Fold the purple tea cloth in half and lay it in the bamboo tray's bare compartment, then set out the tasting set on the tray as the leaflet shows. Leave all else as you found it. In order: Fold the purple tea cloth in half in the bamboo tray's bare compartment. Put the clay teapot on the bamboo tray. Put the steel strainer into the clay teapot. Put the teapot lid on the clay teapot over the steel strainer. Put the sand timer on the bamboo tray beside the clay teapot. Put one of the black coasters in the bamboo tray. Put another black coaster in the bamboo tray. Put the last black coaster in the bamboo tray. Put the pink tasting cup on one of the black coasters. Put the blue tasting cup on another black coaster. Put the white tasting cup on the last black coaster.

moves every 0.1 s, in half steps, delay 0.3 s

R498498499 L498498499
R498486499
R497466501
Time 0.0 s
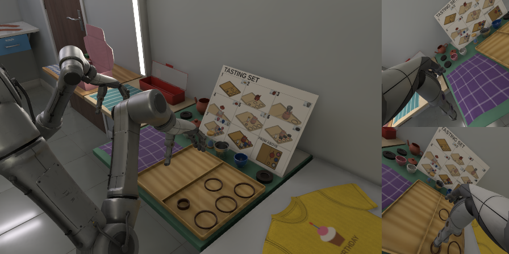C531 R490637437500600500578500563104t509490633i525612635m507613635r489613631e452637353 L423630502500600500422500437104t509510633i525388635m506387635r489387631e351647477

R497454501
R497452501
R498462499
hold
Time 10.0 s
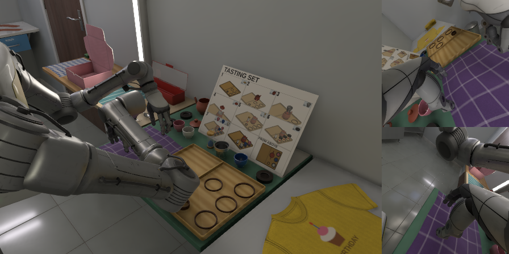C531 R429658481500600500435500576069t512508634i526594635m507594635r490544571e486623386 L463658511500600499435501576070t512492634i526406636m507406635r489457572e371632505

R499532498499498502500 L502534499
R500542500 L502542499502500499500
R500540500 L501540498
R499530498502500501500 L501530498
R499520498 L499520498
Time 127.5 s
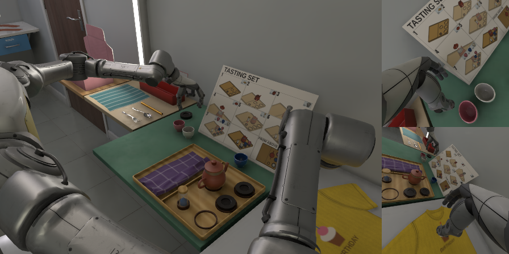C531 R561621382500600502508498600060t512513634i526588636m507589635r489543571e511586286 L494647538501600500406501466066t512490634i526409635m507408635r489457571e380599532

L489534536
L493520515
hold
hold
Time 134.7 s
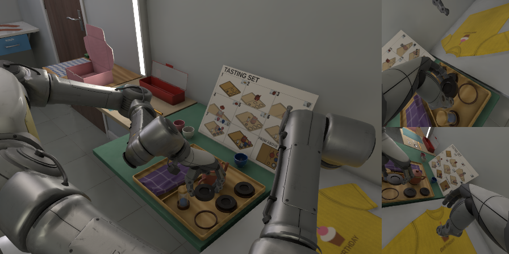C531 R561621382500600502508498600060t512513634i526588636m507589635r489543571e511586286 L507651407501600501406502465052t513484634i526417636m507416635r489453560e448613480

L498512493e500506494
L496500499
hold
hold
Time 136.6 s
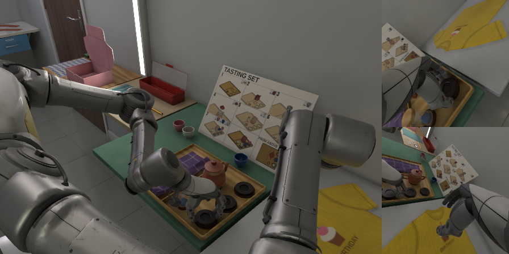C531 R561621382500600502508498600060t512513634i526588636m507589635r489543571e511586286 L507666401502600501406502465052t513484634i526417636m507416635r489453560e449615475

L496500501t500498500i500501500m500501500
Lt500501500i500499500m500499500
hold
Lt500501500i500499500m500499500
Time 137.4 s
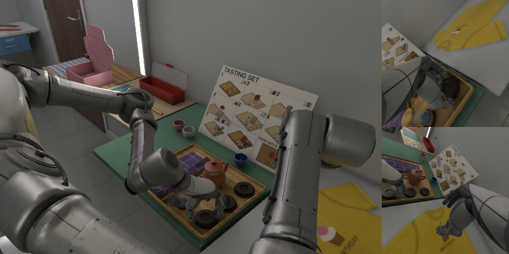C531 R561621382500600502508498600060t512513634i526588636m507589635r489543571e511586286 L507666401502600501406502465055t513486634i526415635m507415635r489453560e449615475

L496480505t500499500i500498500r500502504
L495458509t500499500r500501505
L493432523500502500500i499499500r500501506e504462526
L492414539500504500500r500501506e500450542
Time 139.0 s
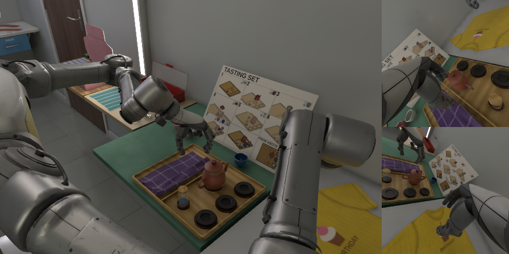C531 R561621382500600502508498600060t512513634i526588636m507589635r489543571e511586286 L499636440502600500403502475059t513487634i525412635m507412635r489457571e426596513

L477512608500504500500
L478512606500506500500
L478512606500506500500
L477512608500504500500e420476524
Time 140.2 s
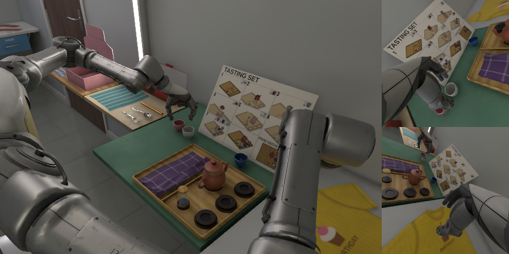C531 R561621382500600502508498600060t512513634i526588636m507589635r489543571e511586286 L486646512501600500401501487059t513487634i525412635m507412635r489457571e374585534

L494514519
hold
hold
hold
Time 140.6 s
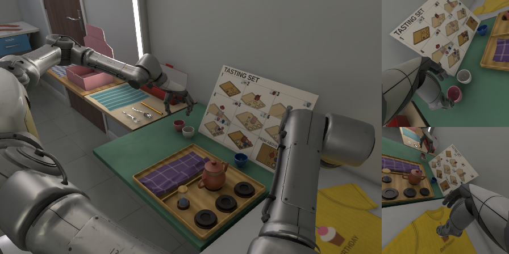C531 R561621383500600502508498600060t512513634i526588636m507589635r489543571e511586286 L483650528501600500400501491059t513487634i525412635m507412635r489457571e369584535

hold
hold
L499498498
hold
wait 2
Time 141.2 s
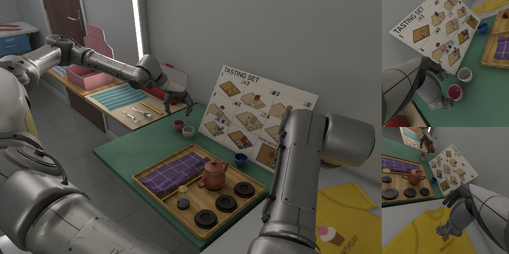C531 R561621382500600502508498600060t512513634i526588636m507589635r489543571e511586286 L482651528501600500400501491059t513487634i525412635m507412635r489457571e369584535

L498518499
L498536499501500498500
L498542499e507524498
L498540501
L498536499
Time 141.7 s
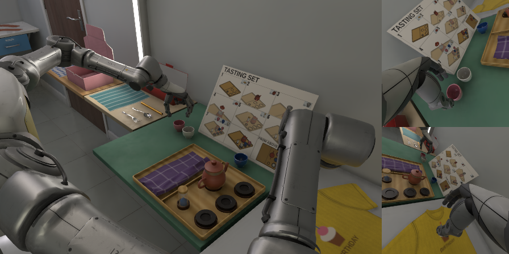C531 R561621382500600502508498600060t512513634i526588636m507589635r489543571e511586286 L483652528501600500400501491059t513487634i525412635m507412635r489457571e370585535

L499532498
L498518499
hold
hold
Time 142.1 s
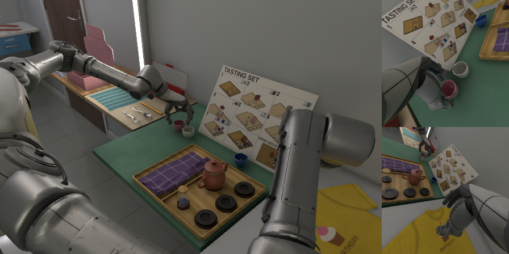C531 R561621383500600502508498600060t512513634i526588636m507589635r489543571e511586286 L483662528502600500400502491059t513487634i525412635m507412635r489457571e370590534

hold
Lt501496500i500503500m500503500
Lt501495500i500505500m500504500
Lt501495500i500505500m500504500
Lt501496500i500505500m500504500
Lt501496500i500505500m500504500
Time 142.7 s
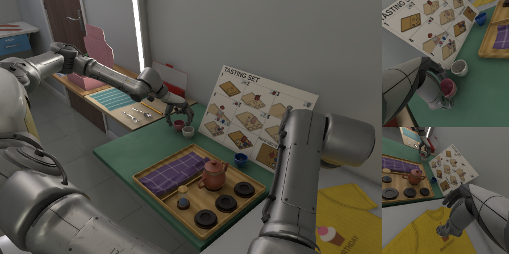C531 R561621382500600502508498600060t512513634i526588636m507589635r489543571e511586286 L483664528502600500400502491055t513485634i525414635m507413635r489457571e371591534

Li500505500m500504501
Lt500501500i500502500m500504500
Li500499500m500505500
Lt500498500i500501500m500501500
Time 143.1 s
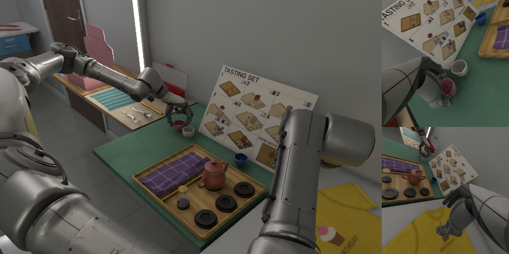C531 R561621382500600502508498600060t512513634i526588636m507589635r489543571e511586286 L483664528502600500400502491045t514480634i525420636m507418635r489457571e371591534

Lt501492499i500504499m500501499r500500499
Lt501489499i500506499m500502499r500500497
Lt501491499m500503499
Lt500491499m500504499r500500497
Lt500492499r500500497
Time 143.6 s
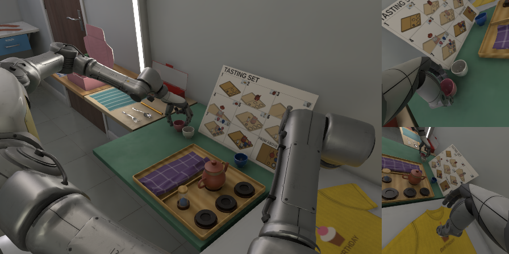C531 R561621382500600502508498600060t512513634i526588636m507589635r489543571e511586286 L483664528502600500400502491044t513481634i526421635m507420635r489457571e371591534

Lt500492499r500500497
Lt500492499r500500497
hold
L499488498t501491499r500499497
L502470494
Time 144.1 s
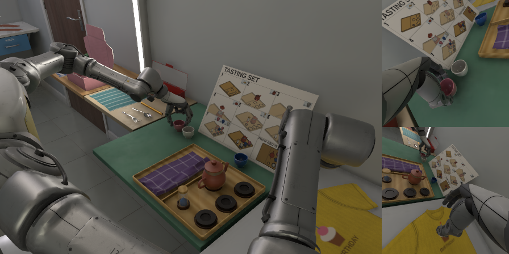C531 R561621382500600502508498600060t512513634i526588636m507589635r489543571e511586286 L483664528502600500400502491042t514479634i526422635m507420635r489457566e371591534

L507446485
L515424473t501492499r500499498
L524416457
L532420443
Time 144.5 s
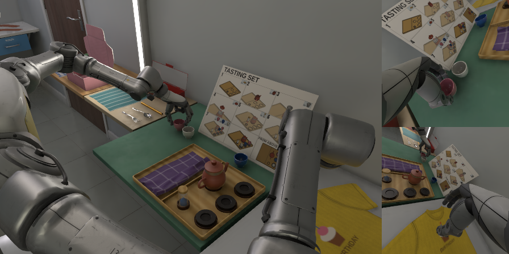C531 R561621383500600502508498600060t512513634i526588636m507589635r489543571e511586286 L483661528502600500400502491042t514479634i526422635m507420635r489456563e371590534

L539436428t501492499r500498499e553480497
L546454418
L548474410
L551490409
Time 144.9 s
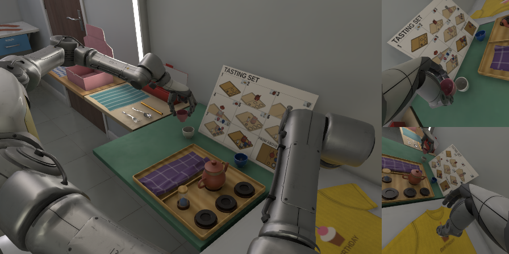C531 R561621382500600502508498600060t512513634i526588636m507589635r489543571e511586286 L488645519502600500400502491042t514479634i526422635m507420635r489455561e375584534

L551496407500502500500
L551500407
L552500405e587522468
L551502407e586520464
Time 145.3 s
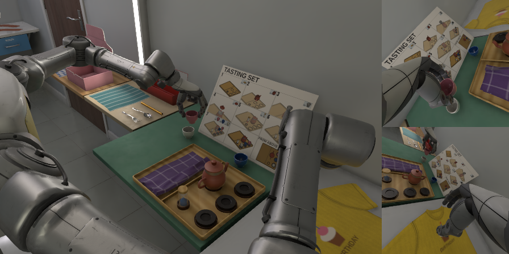C531 R561621382500600502508498600060t512513634i526588636m507589635r489543571e511586286 L498639501502600500400502491042t514479634i526422635m507420635r489453560e389585532

L551500407e586516459
L550502406e585514455
L551500409
L549500408
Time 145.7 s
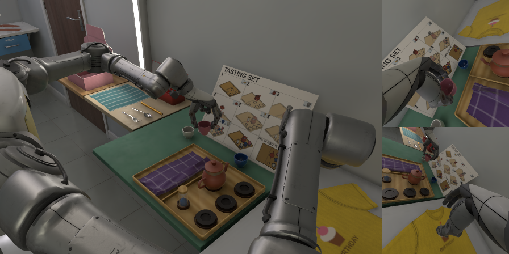C531 R561621382500600502508498600060t512513634i526588636m507589635r489543571e511585286 L510639481501600501400502491042t514479634i526422635m507420635r489453560e407589526

L551502409
L551506409
L548514410e572514430
L548526412e564518428
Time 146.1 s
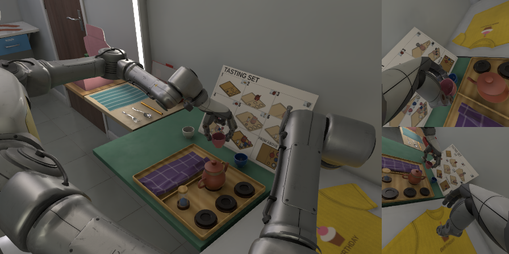C531 R561621382500600502508498600060t512513634i526588636m507589635r489543571e511586286 L521640461501600501400501491042t514479634i526422635m507420635r489453560e425592515

L542538423e553526430
L534548437
L523550453
L513546471
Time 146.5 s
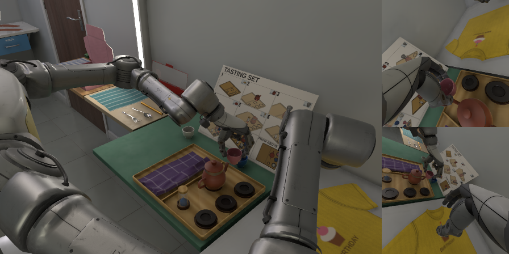C531 R561621382500600502508498600060t512513634i526588636m507589635r489543571e511586286 L533644442501600501400501491042t514479634i526422635m507420635r489453560e440595501

L506532487
hold
L498500501
hold
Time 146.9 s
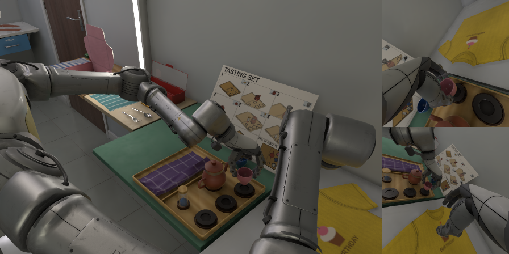C531 R561621382500600502508498600060t512513634i526588636m507589635r489543571e511585286 L539653432501600501400501491042t514479634i526422635m507420635r489453560e446602490

hold
hold
hold
hold
L497496503
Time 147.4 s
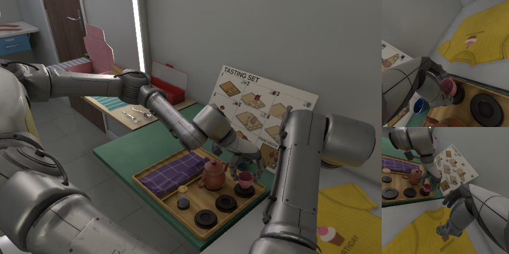C531 R561621382500600502508498600060t512513634i526588636m507589635r489543571e511585286 L539656431502600501400502491042t514479634i526422635m507420635r489453560e446603489

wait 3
L498506499
L498512499500498500500
L496516501
L496516501
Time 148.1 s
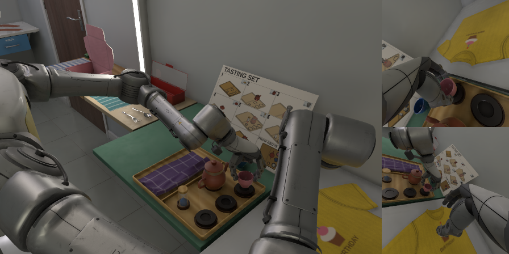C531 R561621382500600502508498600060t512513634i526588636m507589635r489543571e511585286 L539656431502600501400502491042t514479634i526422635m507420635r489453560e446603490

hold
L498502499
hold
hold
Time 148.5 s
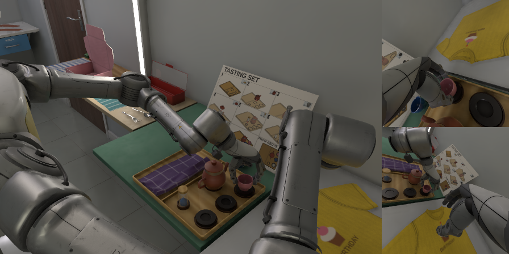C531 R561621382500600502508498600060t512513634i526588636m507589635r489543571e511585286 L539660431502600501400502491042t514479634i526422635m507420635r489453560e446605489

L498498501t501493499i499504499m500502500
Lt500498500i500501500m500501500
Lt500501500i500499500m500499500
hold
Lt500501500i500499500m500499500
Lt500501500i500499500m500499500
Lt500503500i500497500m500497500
L498494501t499506500i500492500m500493500r500501503
L498478501t499505500r500503506
L498460508498502499500r500503507
L498454535498510499500r500502507e493464529
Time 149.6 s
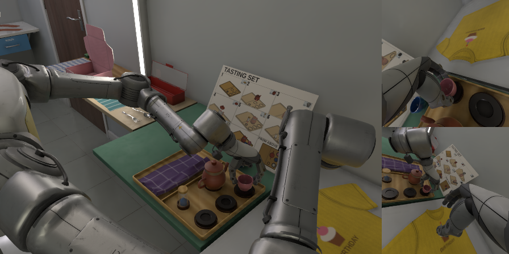C531 R561621382500600502508498600060t512513634i526588636m507589635r489543571e511585286 L539660431502600501400502491047t513482634i526419635m507418635r489453560e446606489

L499456566500520500500r500500505
L501468592500520500500r500500503
L501480605500516500500
L503490607500516500500t500499500r500500501
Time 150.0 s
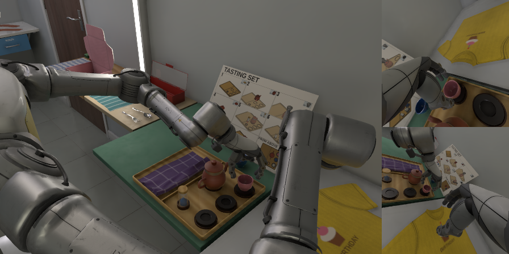C531 R561621382500600502508498600060t512513634i526588636m507589635r489543571e511585286 L539655432502600500400502492059t512487634i526412635m507412635r489456567e445601492

L503498599498518499500
L501508573498516499500
L499514546500512500500e490492512
L498510520500508500500
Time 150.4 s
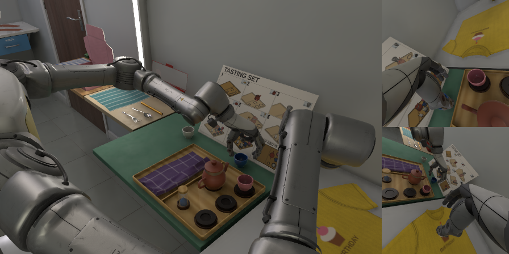C531 R561621382500600502508498600060t512513634i526588636m507589635r489543571e511586286 L540649455502600500400502507059t512487634i526412635m507412635r489457571e438595504

hold
hold
hold
L496516501
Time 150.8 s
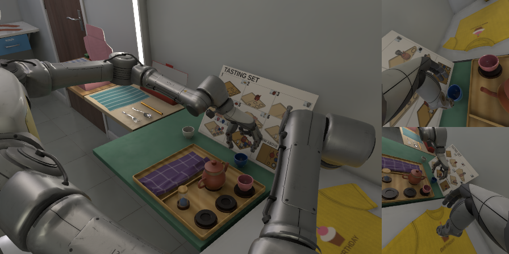C531 R561621382500600502508498600060t512513634i526588636m507589635r489543571e511586286 L541651466502600499401502517058t513486634i526412635m507412635r489456571e434593508

L496534501502500499500
L496542499
L496538499
L496534499
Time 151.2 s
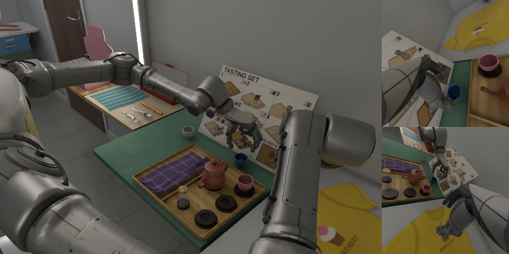C531 R561621382500600502508498600060t512513634i526588636m507589635r489543571e511586286 L541651466502600499402502517058t513486634i526412635m507412635r489456571e434594508

L498530501
L498518501
hold
hold
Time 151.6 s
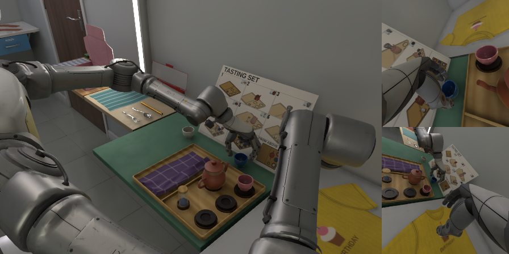C531 R561621382500600502508498600060t512513634i526588636m507589635r489543571e511586286 L540661466502600500402502517058t513486634i526412635m507412635r489456571e434600506

hold
Lt501497500i499504500m500503500
Lt501495500i499505500m500505500
Li500505500
Lt501496500i500505500m500505500
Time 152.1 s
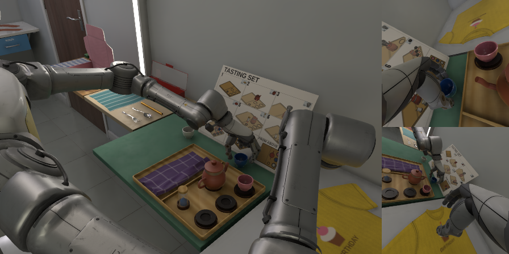C531 R561621382500600502508498600060t512513634i526588636m507589635r489543571e511586286 L541664466502600500402502517058t513486634i526412635m507412635r489456571e434601506

Lt501496500i500505500m500505500
Lt501496500i500505500m500505500
Lt500501500i500502500m500505500
Lt500498500m500501500
